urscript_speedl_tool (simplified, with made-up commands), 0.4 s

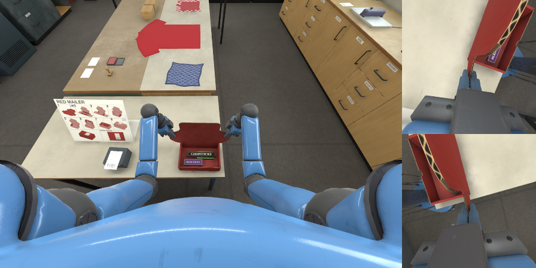R 150 729 414, -30 95 1, 10 2 99, 7. L -165 729 415, 30 96 2, 15 -3 -99, 7. Base. Head 0 60. Camera 1719, 0 87 50, 100 0 0

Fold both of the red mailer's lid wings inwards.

right: speedl(in_tool([0.006, -0.028, 0.004, -0.20, 0.00, 0.60]), a=5)
right: rq_move(254)
left: speedl(in_tool([0.005, 0.028, 0.004, 0.22, 0.01, -0.59]), a=5)
left: rq_move(254)
set_base([0.000, 0.000, 0.000])
set_head([0.00, 0.00])
